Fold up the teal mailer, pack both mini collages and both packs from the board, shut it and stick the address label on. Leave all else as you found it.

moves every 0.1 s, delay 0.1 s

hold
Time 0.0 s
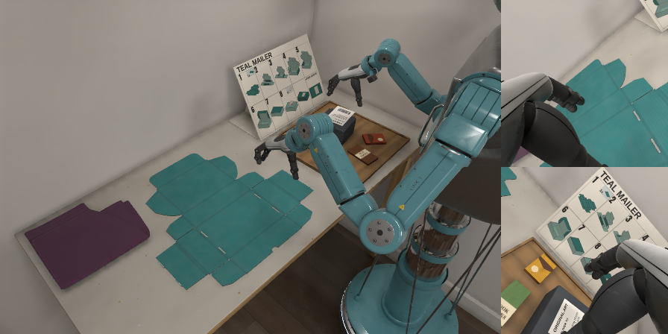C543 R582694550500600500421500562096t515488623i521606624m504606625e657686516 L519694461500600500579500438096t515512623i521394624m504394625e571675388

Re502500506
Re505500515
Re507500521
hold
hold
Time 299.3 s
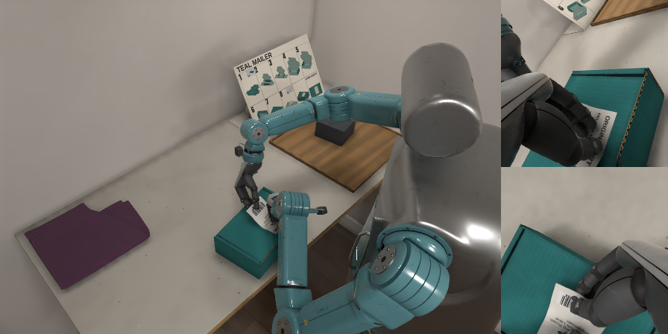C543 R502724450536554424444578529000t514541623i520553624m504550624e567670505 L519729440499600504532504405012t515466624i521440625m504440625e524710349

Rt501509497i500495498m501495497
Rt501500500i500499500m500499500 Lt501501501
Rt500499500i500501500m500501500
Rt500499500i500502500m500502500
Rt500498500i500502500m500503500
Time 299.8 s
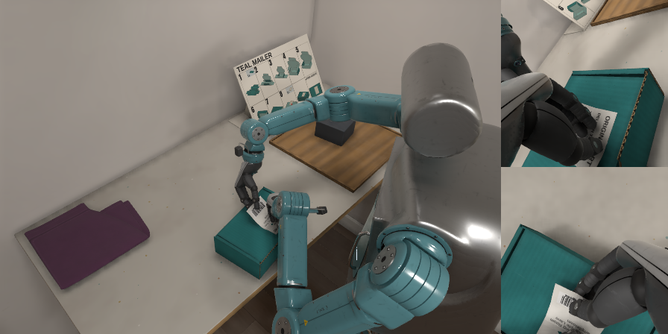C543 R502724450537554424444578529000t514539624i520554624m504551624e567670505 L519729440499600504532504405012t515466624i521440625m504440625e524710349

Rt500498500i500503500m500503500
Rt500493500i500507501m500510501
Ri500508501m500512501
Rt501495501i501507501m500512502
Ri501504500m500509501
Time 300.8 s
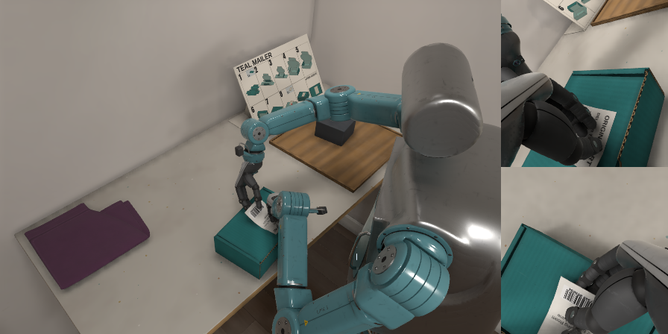C543 R502723450536554424444578529018t515531624i521564625m504563624e567670506 L519729440499600504532504405011t515466624i521440625m504440625e524710349

Ri500498500 Lt502503501
Ri500499500
hold
R497501503m500506502
R493501506500499500500
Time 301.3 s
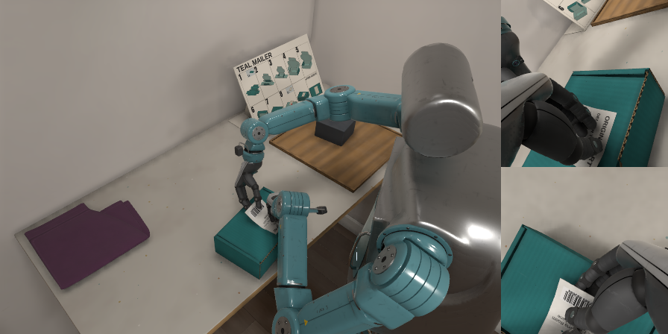C543 R502723450536554424444577529018t515531624i521563625m504564625e567670505 L519728440499600504532504405011t515466624i521440625m504440625e524710349

R489501509
R487501510 Lt503503500
R485501512m500504501
R482501514 Lt503503501
R480499515m500501500
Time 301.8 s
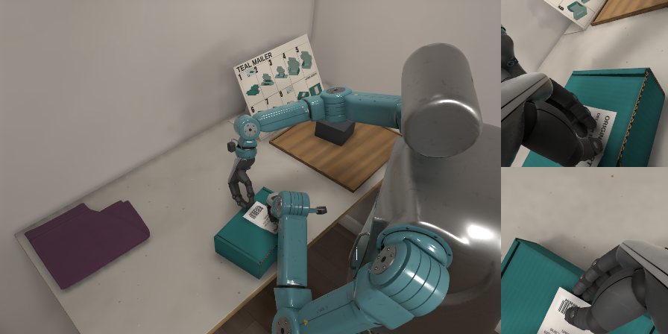C543 R495723455537554425443578528020t515531624i521563625m504568627e562669502 L518729440499600504532504405012t515467624i521440625m504440625e524710349

R478495515m500496499
R482495513m500495499
Rm500496499
hold
L501509499
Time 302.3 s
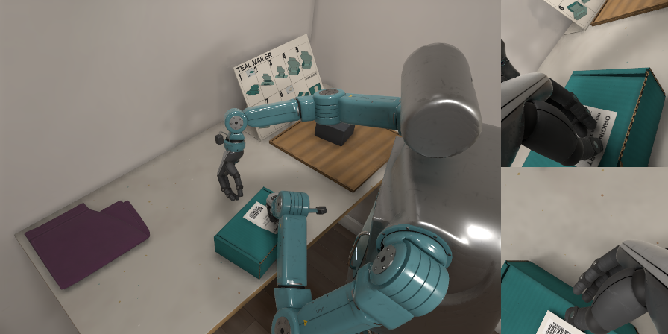C543 R488721460537554425443578528018t515530624i521563625m504563626e557667497 L518729440499600504532504405012t515467624i521440625m504440625e524710349

hold
hold
hold
R499501501
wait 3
R509492512t500494500i500506500m500506500e510493514 L501506499
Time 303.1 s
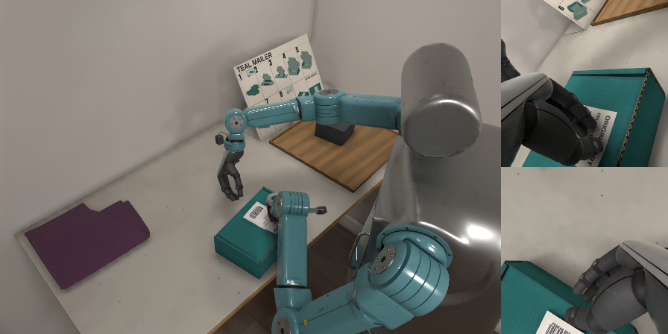C543 R488722460537555425443577528018t515530624i521563625m504563625e557667497 L518729440499600504532504405012t515467624i521440625m504440625e524710349

R519483524t500489500i500512500m500511500 L501502499
R526479530t500484500i500516500m500515500 L501495500
R528481528t500483500i500517500m500517500 L499489501
R529485527t500484500i500515500m500516500 L488488508t499501500
R531489528 L479494515t498498499
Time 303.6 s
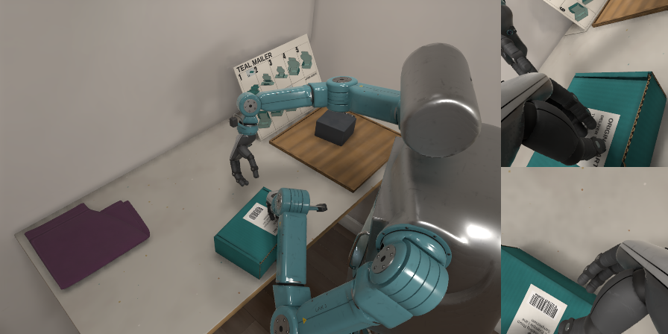C543 R499713472537555425443577529055t515512625i521582625m504582626e567664508 L518726440499600503532503405014t518469625i521440625m504440625e523709350

R532492528 L481504514
R533493527 L490511508
R533492526 L497514502
R533492527e532490515 L500513500
R533493527 L500509499
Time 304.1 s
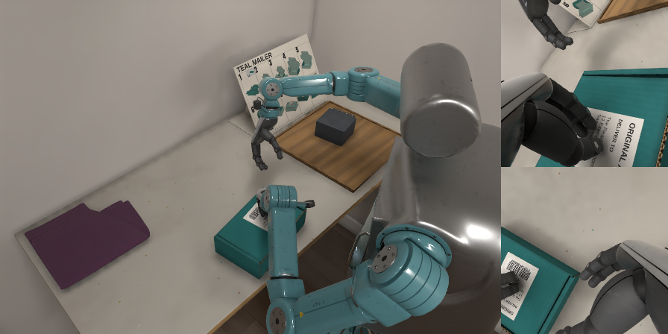C543 R518708487537555425443577529070t515504625i521589625m504589625e588660520 L512728445499600504532504405012t515467624i521440625m504440625e521707353

R530494526 L500507500
R518497517 L497499501
R506499507 L494490504t500500501
L485487510
L479491515
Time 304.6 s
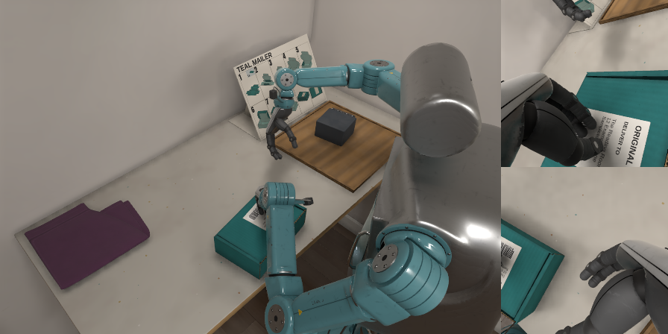C543 R527707494537554425443577528070t515504625i521589625m504589625e596658523 L509726447499600503532503405012t515467625i521440625m504440625e519705356

L483502513
L490511507
L496514502
L499514500
L500511499
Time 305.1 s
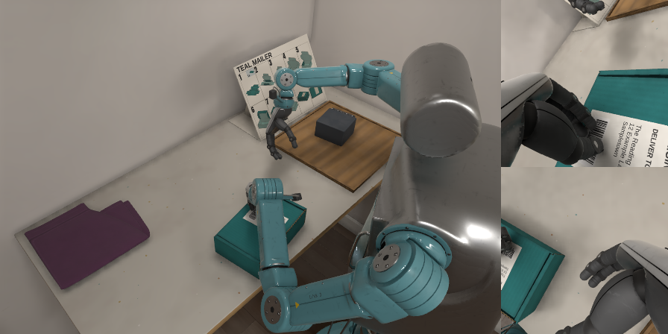C543 R527706494537555425443577528070t515504625i521589625m504589625e596658523 L504728451499600504532504405012t515467625i521440625m504440625e519704358

L500509499
L500499500
L500488500t500500499
L500486500
hold
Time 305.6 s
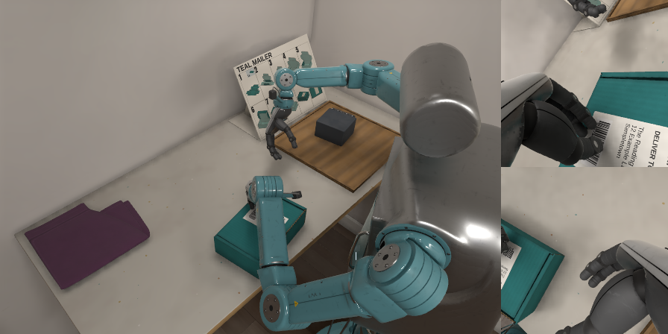C543 R526707494537554425443578528070t515504625i521589625m504589625e596658523 L504725451499600503532503405012t515466624i521440625m504440625e518703359

Lt500500501
hold
hold
L499487497t500506499i500493500m500493500
L498475493t500512499i500488500m500488500
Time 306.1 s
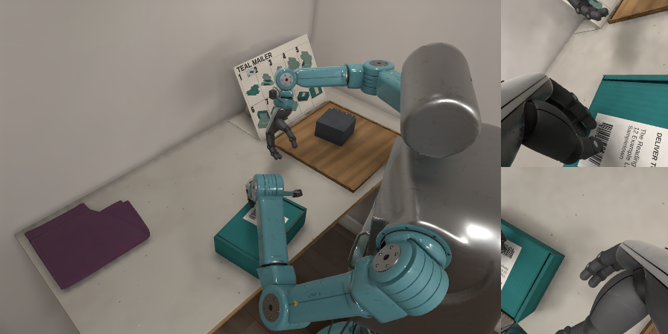C543 R526707494537554425443577528070t515504625i521589625m504589625e596658523 L504724451499600503532503405012t515467625i521440625m504440625e518703359

L495474486t500517499i500484500m500484500e486491493
L492482479t500518500i500483500m500483500e481489482
L488488473t500518500i500482500m500482500e483491475
L487491471e489494473
L486493470t500507500e493497473
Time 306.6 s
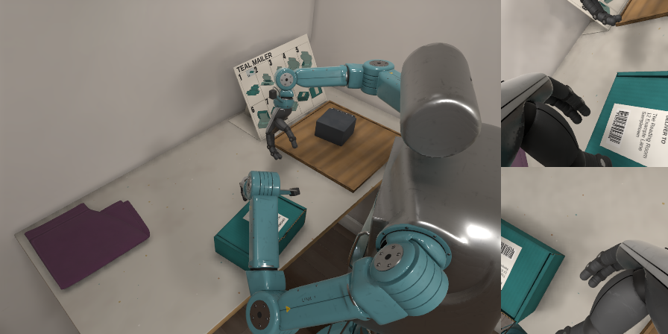C543 R526707494537554425443577528070t515504625i521589625m504589625e596658523 L500714441499600504532504405062t515491624i521414625m504414625e511699353

L486494470
L486494469
L486494469
L486493469
L486493470
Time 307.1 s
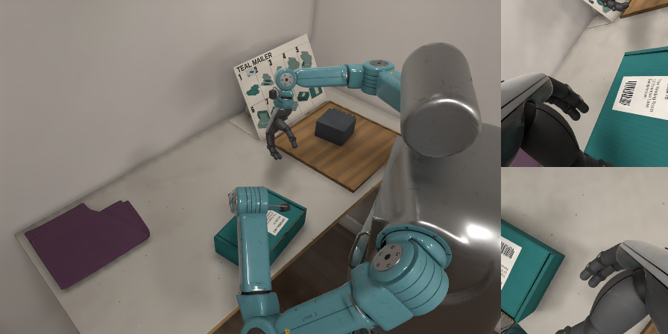C543 R526707494537554425443577528070t515504625i521589625m504589625e596658523 L492710423499600504532504405070t515496624i521411625m504411625e507697336

L486494470
L486494470
L486493469
L486493469
L486494469
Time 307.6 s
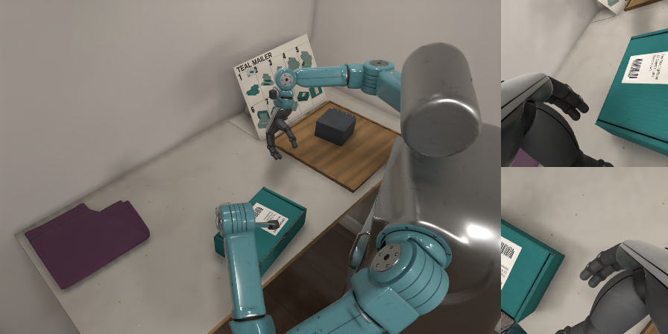C543 R526707494537554425443577528070t515504625i521589625m504589625e596658523 L484706407499600504532504405070t515496624i521411625m504411625e507693321

L487494472
L492496482
hold
hold
hold
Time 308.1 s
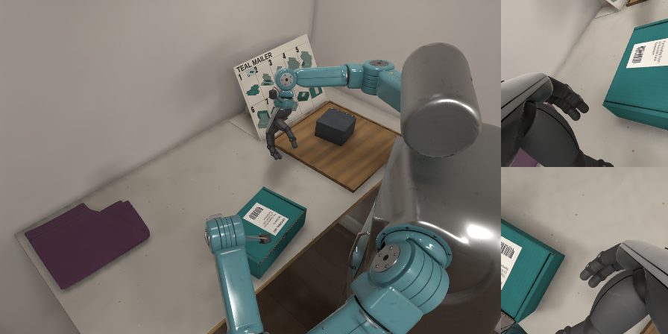C543 R526707494537554425443577528070t515504625i521589625m504589625e596658523 L481705400499600504532504405070t515496624i521411625m504411625e508691315

hold
hold
hold
hold
hold
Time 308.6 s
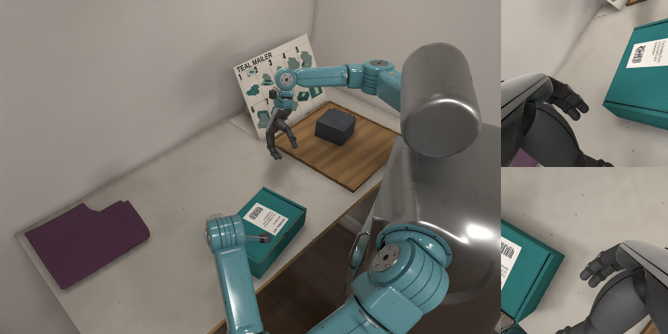C543 R526707494537554425443577528070t515504625i521589625m504589625e596658523 L481705400499600503532504405070t515496624i521411625m504411625e508691315

hold
hold
hold
hold
hold
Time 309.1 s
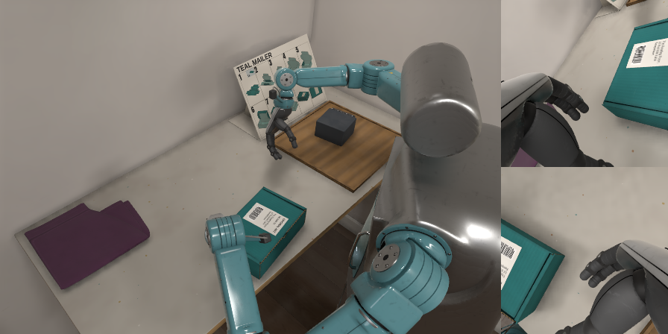C543 R526707494537554425443577528070t515504625i521589625m504589625e596658523 L481705400499600503532504405070t515496624i521411625m504411625e508691315

done
